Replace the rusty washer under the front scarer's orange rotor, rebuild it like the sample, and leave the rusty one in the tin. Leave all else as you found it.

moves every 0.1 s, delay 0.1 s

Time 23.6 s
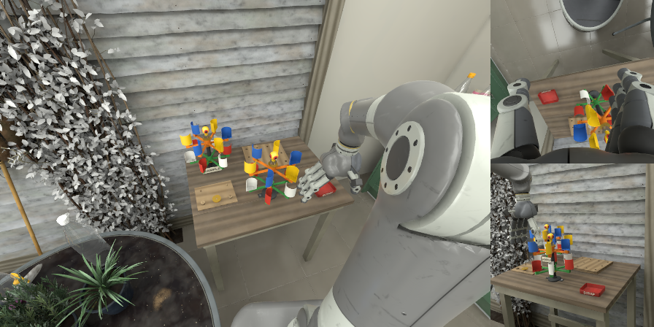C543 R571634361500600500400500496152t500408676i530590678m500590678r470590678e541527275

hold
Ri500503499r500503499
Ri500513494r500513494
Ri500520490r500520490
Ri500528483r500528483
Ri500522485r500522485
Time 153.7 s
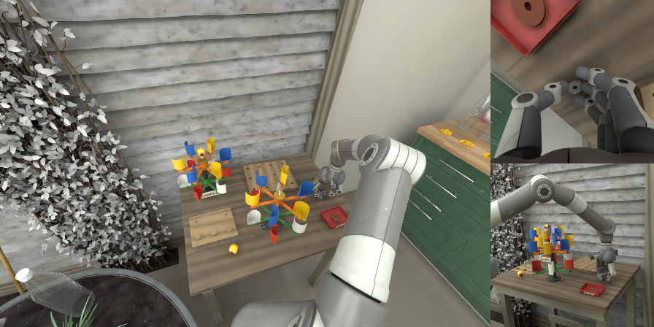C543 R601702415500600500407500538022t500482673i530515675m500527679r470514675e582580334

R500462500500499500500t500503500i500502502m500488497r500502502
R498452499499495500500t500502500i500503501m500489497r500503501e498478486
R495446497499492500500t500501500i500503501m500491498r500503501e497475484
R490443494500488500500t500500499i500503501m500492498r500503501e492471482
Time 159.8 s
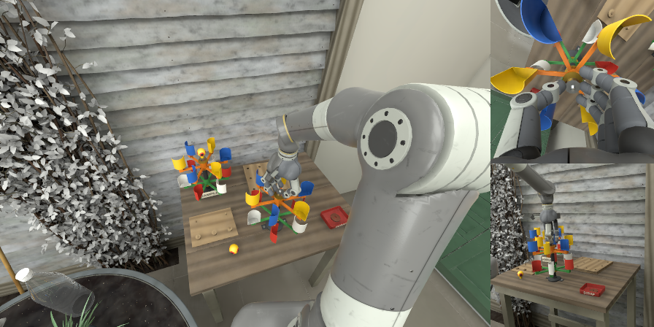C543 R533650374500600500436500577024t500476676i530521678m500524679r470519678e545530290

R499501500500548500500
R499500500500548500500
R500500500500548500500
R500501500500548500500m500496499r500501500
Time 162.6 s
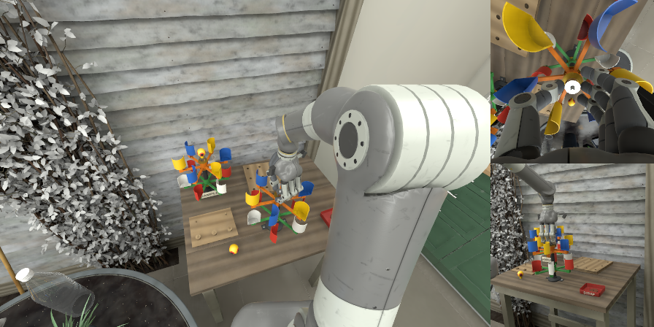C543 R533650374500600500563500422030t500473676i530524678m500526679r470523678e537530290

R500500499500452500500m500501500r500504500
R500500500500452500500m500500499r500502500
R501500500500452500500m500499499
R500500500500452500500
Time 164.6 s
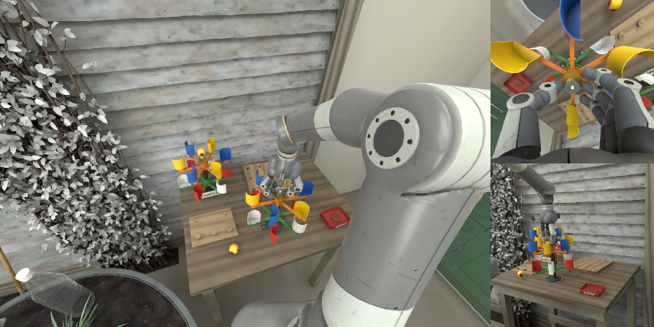C543 R533650374500600500403500526033t500470676i530527678m500527678r470527678e546531290

R500500501500450500500e510502502
R500500500500450500500
R501500500500450500500
R500500500500450500500
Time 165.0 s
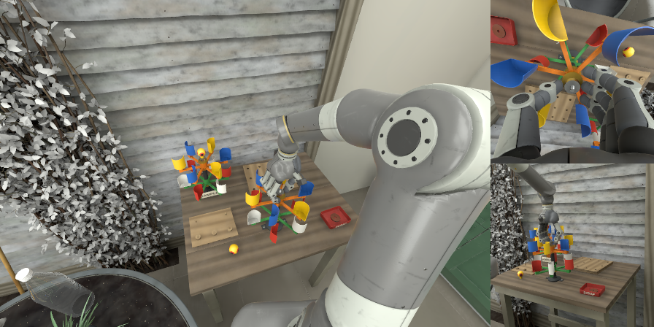C543 R533650374500600500413500451033t500470676i530527678m500527678r470527678e550531290

R500500501500450500500
R500500500500458500500
R500500500500478500500
R499500500500494500500
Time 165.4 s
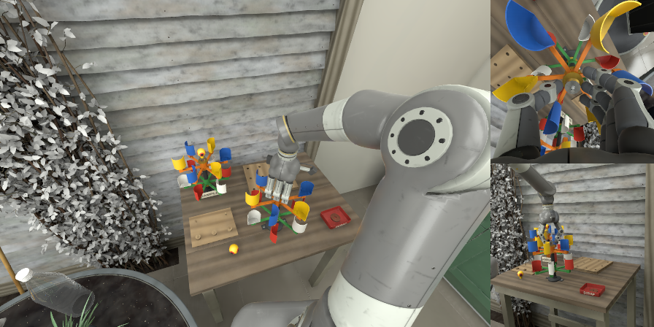C543 R533650374500600500462500407033t500470676i530527678m500527678r470527678e553532291

hold
hold
R501499500t500506500i500495500m500495500r500495500
R501499500500501500500
Ri500495500m500495500r500495500
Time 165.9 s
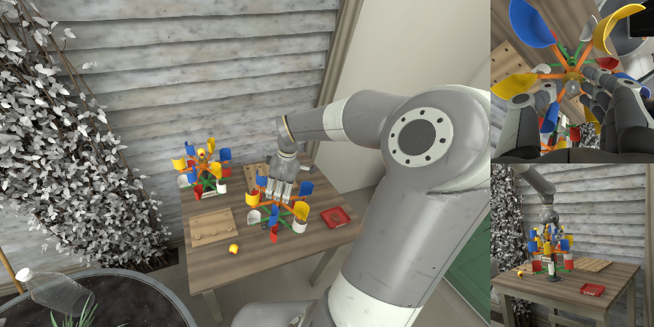C543 R533650375500600500464500407032t500471676i530526678m500526678r470526678e553532291

R500500500500502500500t500502499i500500499m500499500r500500499
Rt500506497i500499499m500497499r500498499
R500500500500504500500t500511496i500497499m500494498r500496499
R501500499500522500500t500511496i500496499r500496499
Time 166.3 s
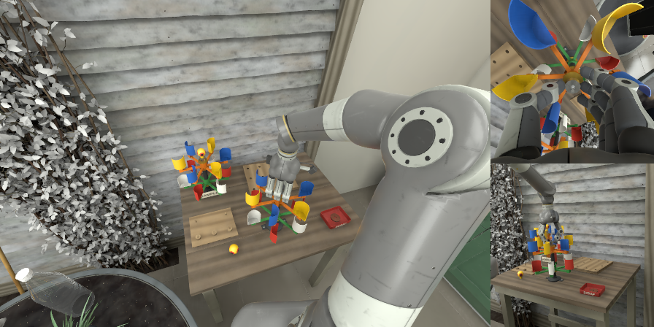C543 R533650375500600500462500408026t500475676i530522677m500525678r470522678e553532291

R501500499500541500500t500512496i500496499m500493498r500496499
R500499499500549500500t500509496
R499499499500551500500t500510497i500497500m500491498r500497500
R499500499500551499500t500509497i500498500
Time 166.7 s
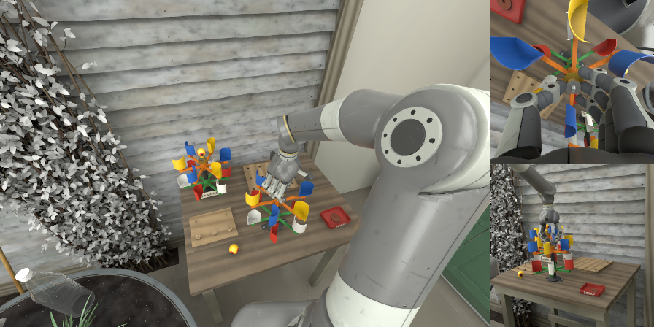C543 R533650374499600500421500439024t500478675i530518676m500525678r470518677e551532291

R499499499500550500500t500508498i500499500r500499500
R499499499500550500500t500507498i500501500m500493498r500501500
R499500499500550500500t500505498m500494498r500502500
R499500500500550500500t500503499i500503501m500495499r500503501
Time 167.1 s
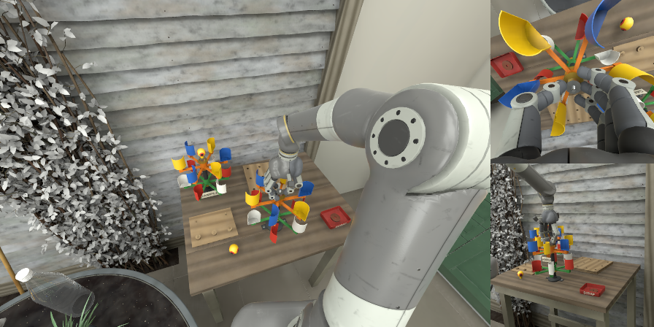C543 R533650374500600500401500513024t500478675i530517676m500525679r470516677e547531290

R499500500500550500500t500502500i500503501
R499500500500549500500m500494499
R500500500500548500500t500504499
R500500500500548500500m500496499
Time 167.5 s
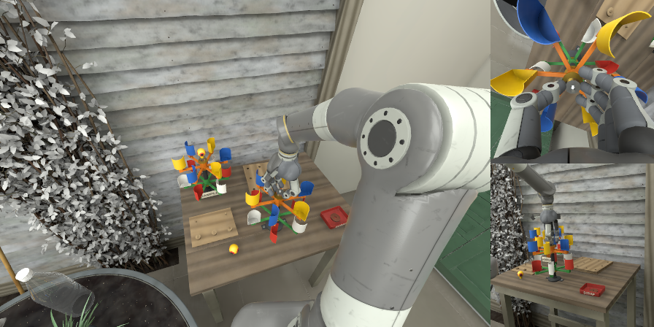C543 R533650374500600500438500578024t500476676i530520677m500524679r470519677e544531290

R500500500500548500500t500504499
R500500500500548500500t500503499r500501500
R499500500500548500500e499500500
R499500500500548500500t500502499
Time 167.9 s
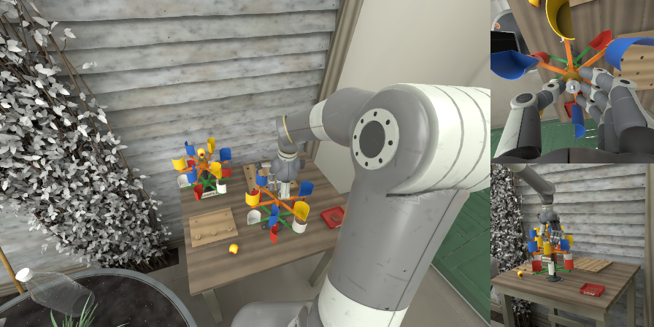C543 R533650374500600500507500600024t500476676i530520677m500524679r470519678e542530290

R500500500500548500500
R500500500500548500500
R500500500500548500500t500503499
R500500500500548500500t500504499m500495498r500499500
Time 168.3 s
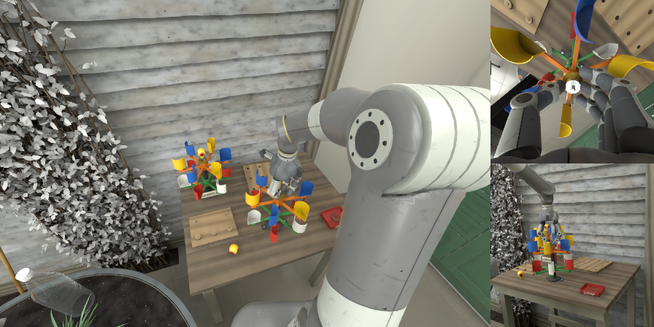C543 R533650374500600500573500568024t500476676i530520677m500524679r470520678e541530290

R500500501500549500500t500505499i500499500
R500500501500549500500
R500500500500548500500
R501500500500548500500t500504499
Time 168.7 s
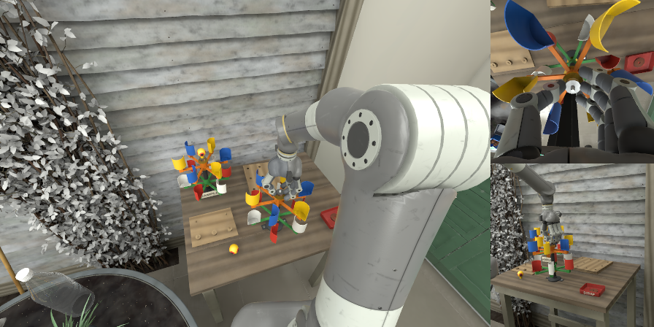C543 R533650374500600500600500500024t500477676i530520677m500524678r470519678e539530290

R501500500500548500500t500503499i500501500m500496499
R501500500500548500500t500502499r500501500
R501500500500548500500
R501500500500548500500
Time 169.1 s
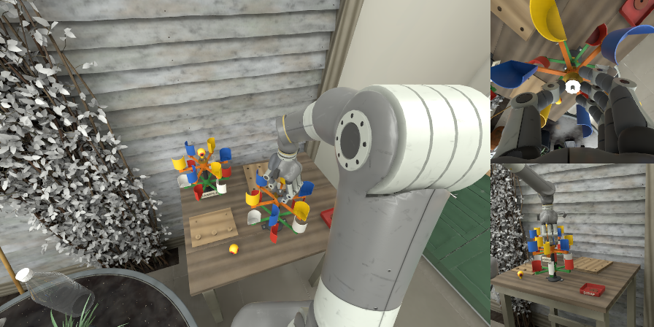C543 R533650374500600500573501432024t500476676i530520677m500524678r470519678e538530290

R501500500500548500500t500504499
R500500500499542500500t500506499i500499500m500495499r500499500
R500500500499524500500t500506498
hold
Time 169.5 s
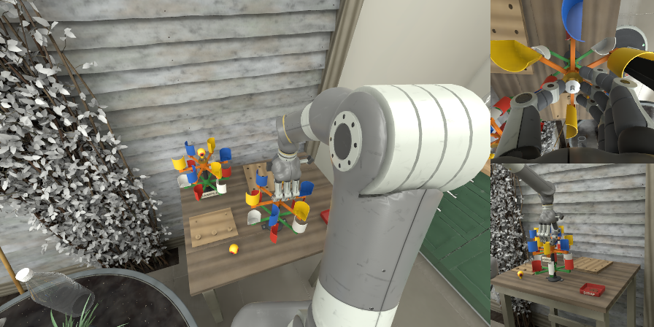C543 R533651374500600500511500401024t500476676i530520677m500523678r470519678e536530290

Rt500504499m500496499
Rt500503499i500501500r500501500
Rt500502499m500497499
Rt500501500i500501500m500499500r500501500
R500500499500493500500t500499500m500501500
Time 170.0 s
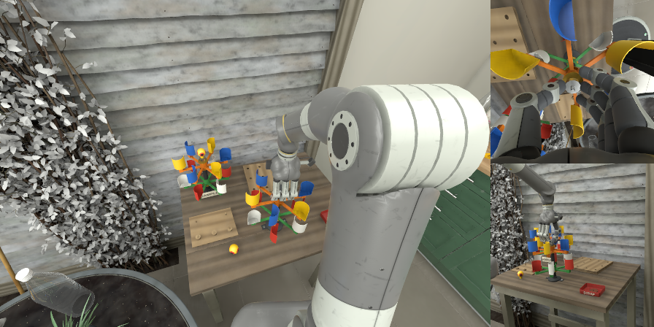C543 R533651374500600500506500400024t500476676i530520677m500524678r470519678e536530290

R500500499500474500500t500498500i500502500m500503500r500502500
R500500499500459500500t500497500i500504500m500504500r500504500
R500500499500453500500t500496500i500504500m500504500r500505500
R499500500500452500500t500497499i500503500m500502500e507500499
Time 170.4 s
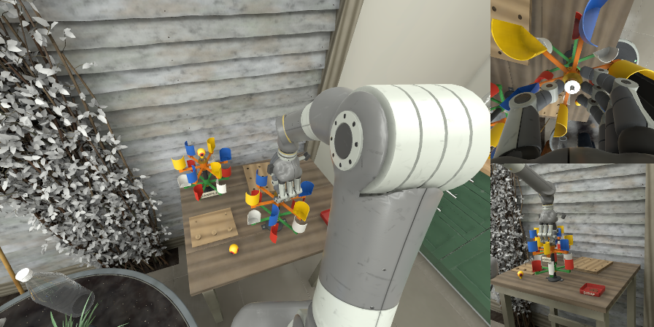C543 R533651374500600500548500412031t500473676i530523677m500527679r470522678e536530290

R500499500501452500500i500502500r500503500
R501499500500452500500i500502500r500502500
R500500500500452500500m500499499r500502500
R499500500500452500500
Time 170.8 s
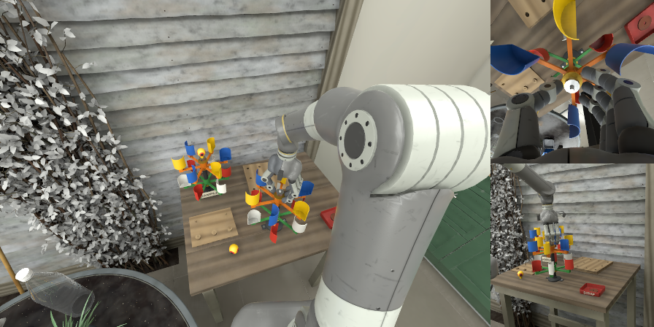C543 R533650374500600500595500469034t500471676i530525677m500528679r470525678e539530290

R500500500500452500500i500501501m500499500
R500500500500452500500
R500500500500452500500
R500500500500452500500
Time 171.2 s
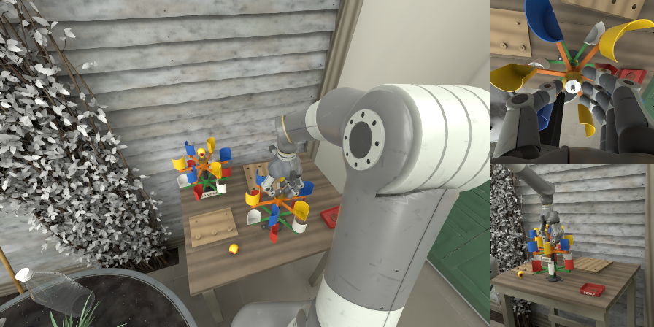C543 R533650374500600500591500542033t500470675i530527678m500527678r470526678e540530290

R501500500500452500500
R501500499500452500500
R500500500499452500500
R500500500499452500500
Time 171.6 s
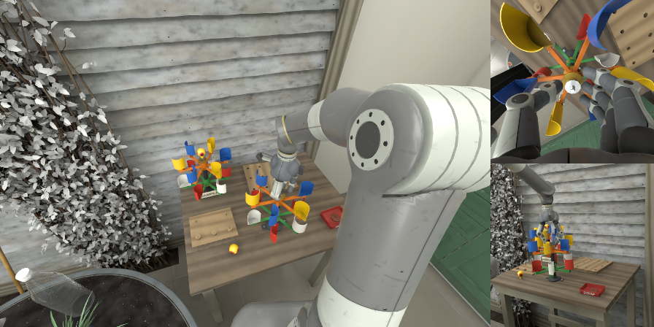C543 R533650374500600500538500592033t500470675i530527678m500527678r470526678e541530289

R500500500500452500500
R501500500500452500500e508500500
R500499500500452500500
R501500500500452500500
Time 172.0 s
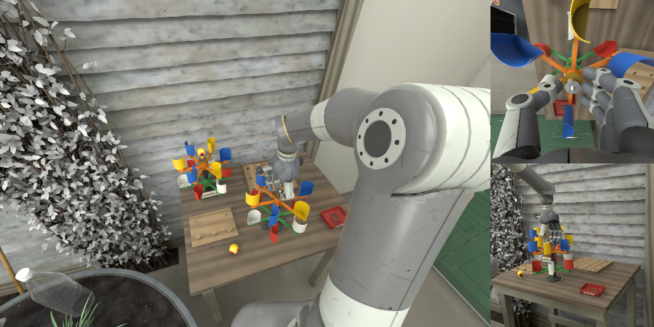C543 R533650374500600500465500594033t500470675i530527678m500527678r470527678e544530290

R500500500500452500500
R500500500499452500500
R500500500499451500500
R500500500500450500500
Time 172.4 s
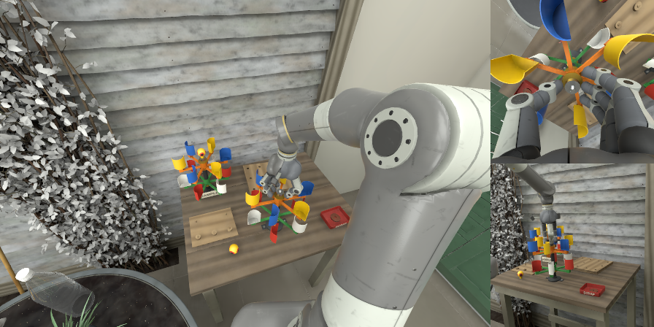C543 R533650374500600500415500553033t500470675i530527678m500527678r470527678e546531290

R500500500500450500500
R500500500500450500500
R500500501500450500500
R501500500500450500500e510501501
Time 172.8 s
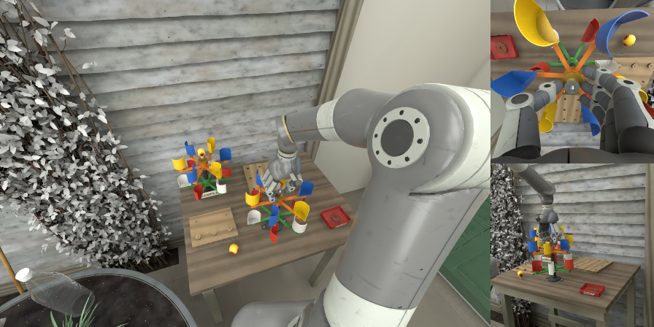C543 R533650374500600500405500469033t500470675i530527678m500527678r470527678e548531290

R500500500500450500500
R500500500500450500500
R500500500500460500500
R500500500500480500500
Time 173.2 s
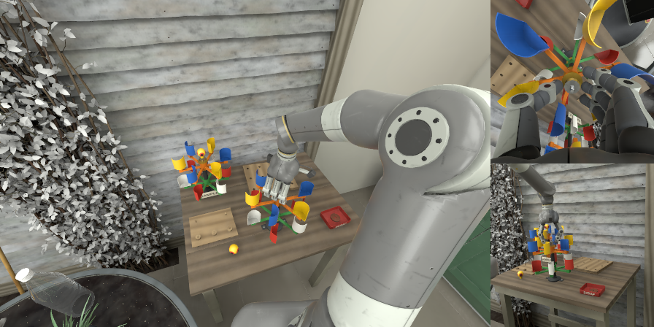C543 R533651374500600500452500412033t500470675i530527678m500527678r470527678e552532291

hold
hold
Rt500502501i500496500m500496500r500498501
R500500501500501500500t500504501i500494500m500494500r500496501
R501500501500502500500t500504500r500495500
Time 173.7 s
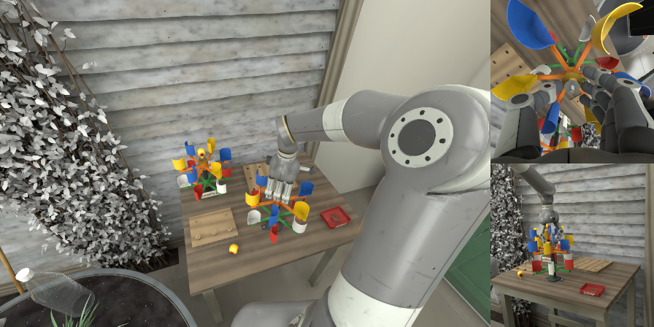C543 R533651374500600500461500408032t500471676i530526678m500526678r470526678e553532291

Rt500501500i500499500m500499500r500499500
R500500500500501500500t500504498i500499499m500497498r500498499
R500500501500505500500t500509497i500497499m500494498r500497499
R500500501500522500500t500512496i500495498m500492498r500495498
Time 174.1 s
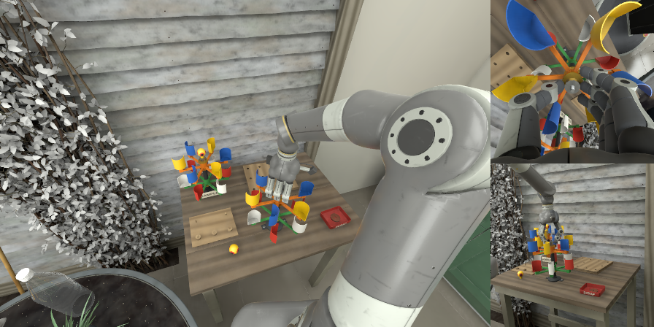C543 R533651374500600500460500409027t500474676i530522678m500524679r470523678e553532291

R500500500500541500500t500513495i500494498m500490497r500494498
R500500499500549500500m500489497
R500500499500550500500t500511496i500496499m500488497r500496499
R499499499500550500500t500510497
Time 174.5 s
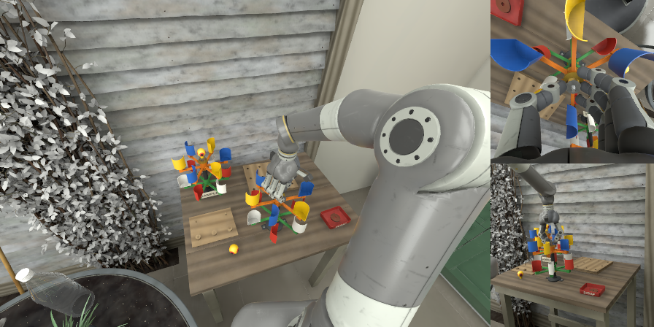C543 R533651375500600500419500441023t500478674i530516676m500524678r470517676e551532291

R499499499500550500500t500509497i500499500r500499500
R499500499500551500500t500508498m500489497
R499500499500551500500t500507498i500501501m500492498r500501501
R499500499500550500500t500505499i500502501r500502501
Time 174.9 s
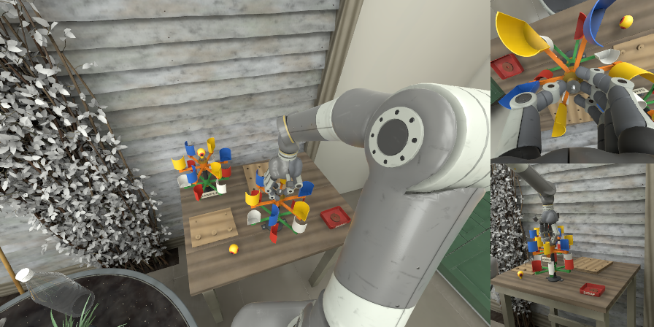C543 R533651374500600500401500516023t500477675i530514676m500524679r470515676e547531291

R499500500500549499500t500504499i500502501m500493498r500503501
R499500500500549500500t500503499i500503501m500494498
R499500500500548500500t500503499
R500500500500548500500t500503499r500502500
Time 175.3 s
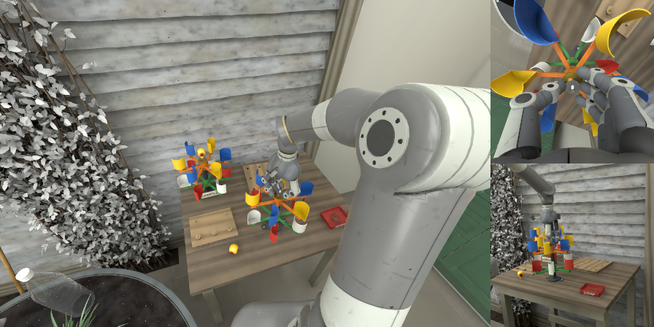C543 R533651374500600500440500580024t500476675i530516677m500523679r470518677e544531290

R500500500500549500500
R499500500500548500500t500504499r500501500
R500500500500548500500t500505499m500493498r500499500
R500500500500548500500t500506498i500499500
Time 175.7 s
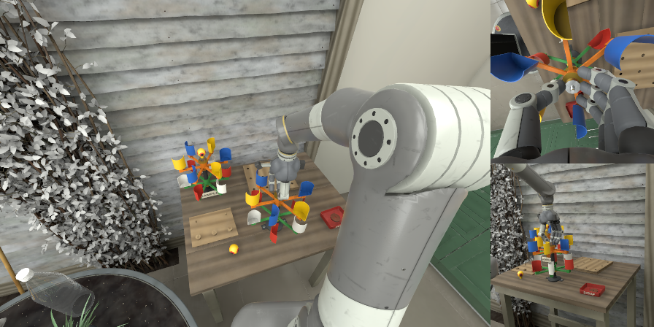C543 R533651374500600500501500600024t500476675i530518677m500523678r470519677e542530290

R500500500500548500500e499500500
R500500500500548500500
R500500500500548500500t500505499
R500500500500548500500t500504499
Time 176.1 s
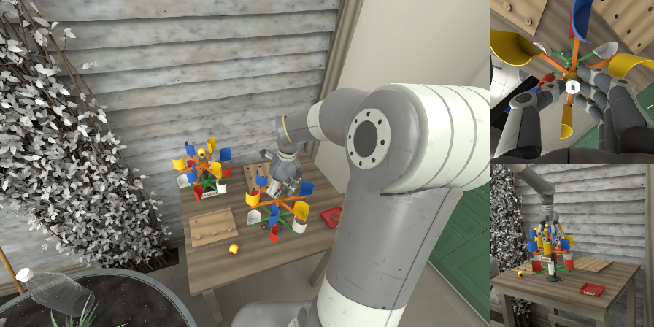C543 R533651374500600500575500566023t500476675i530517677m500523678r470518677e541530290

R500500500500549500500i500501500m500494498
R500500500500549500500t500503499r500501500
R500500500500548500500
R500500500500548500500
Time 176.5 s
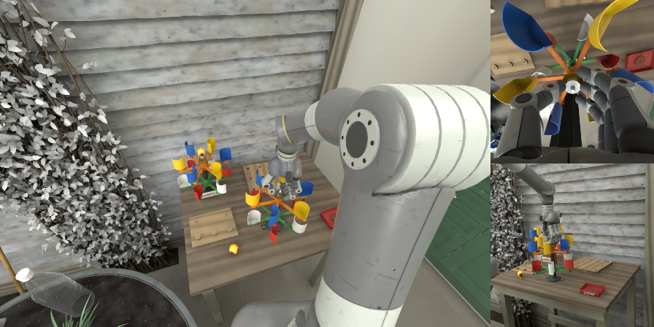C543 R533651374500600500600500497024t500476676i530517677m500523678r470518677e539530290

R500500500500548500500
R500500500500548500500t500504499m500493498r500499500
R500500500500548500500t500505499i500499500
R500500500500548500500
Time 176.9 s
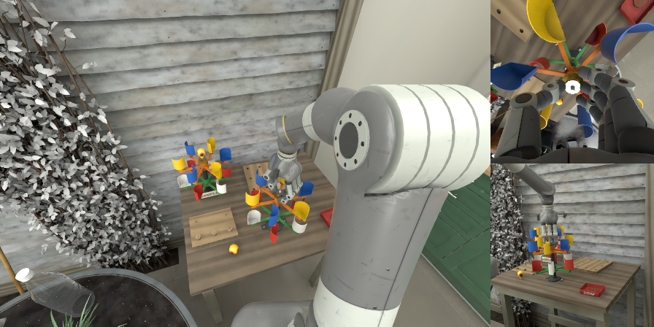C543 R533651374500600500572501430024t500476676i530518677m500523678r470519677e537530290

R500500500499548500500
R500500500499542500500t500504499m500494499
R500500500500524500500t500503499i500501500r500501501
Rt500502499m500495499
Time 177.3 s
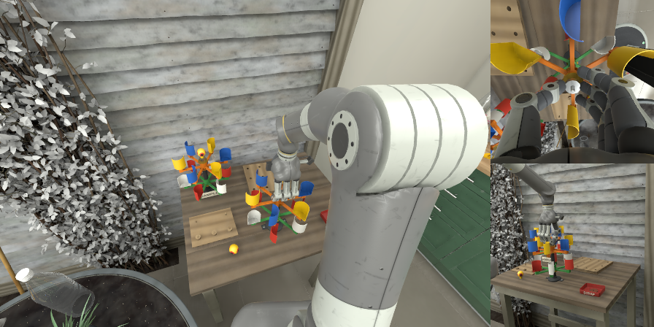C543 R533651375500600500509500400024t500476676i530517677m500524678r470518677e535530290

Rt500501500r500501501
Ri500501500r500501500
Rt500501500m500497499
Rt500501500m500499500
R499500500500493500500t500499500m500501500
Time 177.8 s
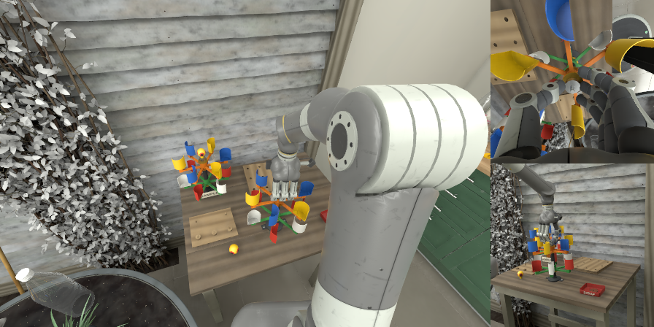C543 R533651374500600500503500400025t500475676i530518677m500523679r470520678e535530290

R499500500500474500500t500498500i500502500m500503500r500502500
R500500500500458500500t500496500i500504500m500504500r500504500
R500500500500453500500t500496500i500505500m500504500r500505500e507500501
R500500500500452500500
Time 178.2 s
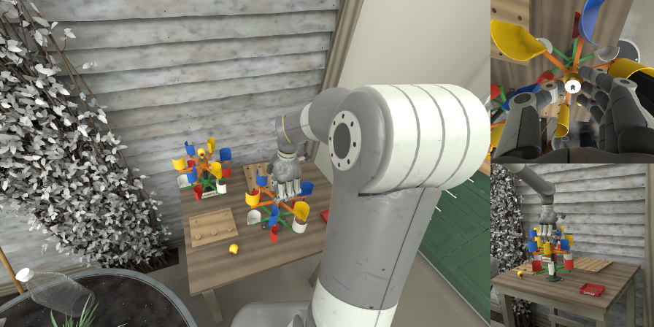C543 R533651374500600500546500411031t500473676i530521677m500527679r470522678e536530290

R501500500500452500500i500504500m500500499r500503500
R500500500500452500500i500504500r500502500
R499500500500452500500r500502500
R500500500500452500500i500502501
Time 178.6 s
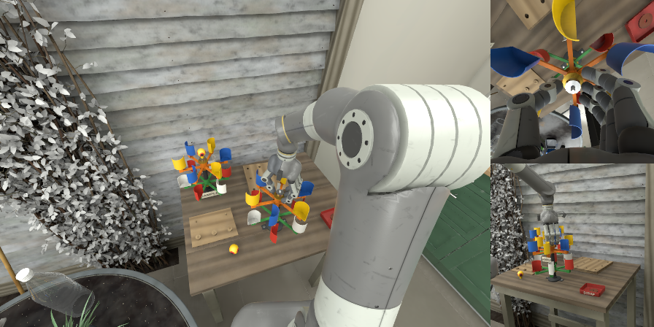C543 R533651374500600500591500458034t500471676i530525677m500528678r470526678e538530290

R500500499500452500500
R500500499500452500500
R500500500500452501500
R501500500500452501500
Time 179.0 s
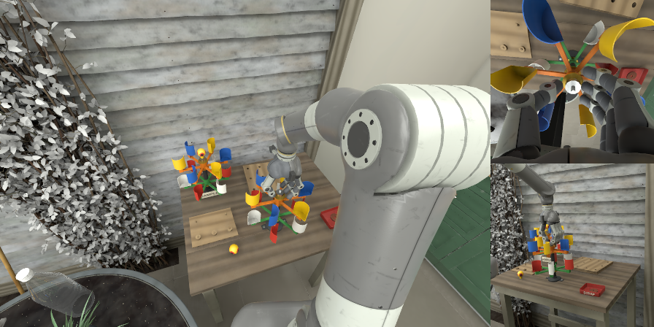C543 R533651374500600500592500540033t500470676i530527678m500527678r470527678e540530290

R501500500500452500500
R500500500500452500500
R500500500500453500500
R500500500500452500500
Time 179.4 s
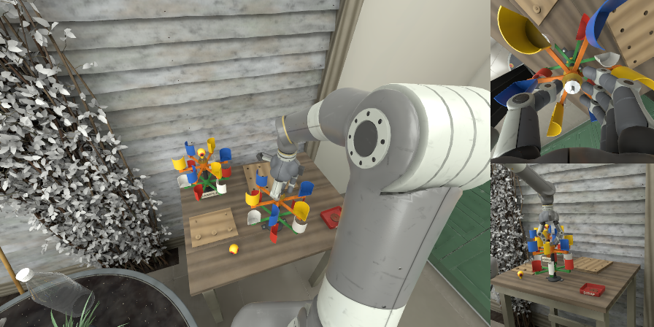C543 R533651374500600500549500587033t500470676i530527678m500527678r470527678e541530290

R500500499500452500500
R500500500500452500500e508501500
R500500500500452500500
R501500500500452500500
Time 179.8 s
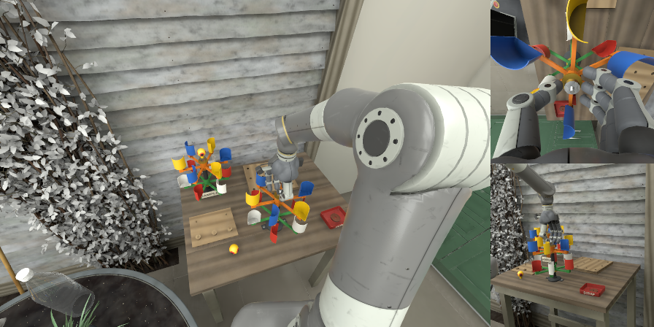C543 R533651374500600500468500595033t500470676i530527678m500527678r470527678e544531290

R500500500500450500500
R500500500500450500500
R501500500500450500500
R501500500500450500500
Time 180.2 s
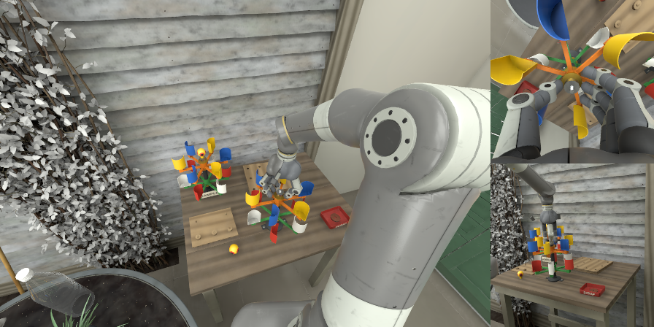C543 R533651374500600500411500546033t500470676i530527678m500527678r470527678e546531290

R500500500500450500500
R499500500500450500500
R500500500500450500500
R501500500500450500500
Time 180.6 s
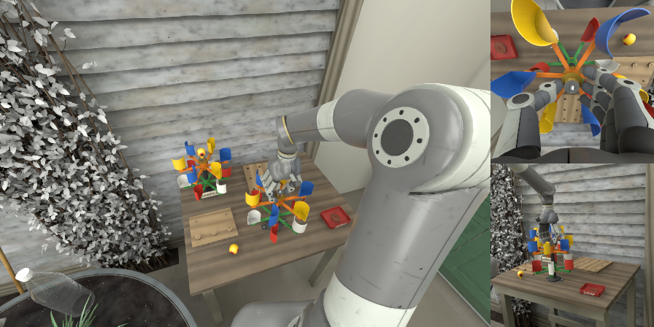C543 R533651374500600500405500470034t500470676i530527678m500527678r470527678e549531291

R500500501500450500500e511502502
R500500501500450500500
R500499500500462500500
R500500500500482500500
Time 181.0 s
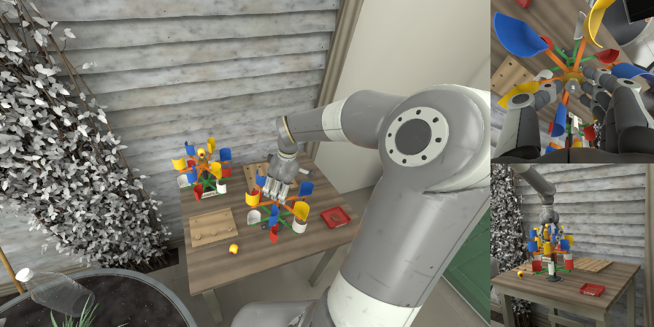C543 R533651374500600500451500413034t500470676i530527678m500527678r470527678e553532291

R499500500
R500500500
hold
Rt500506500i500494500m500495500r500496500
R501500500500501500500
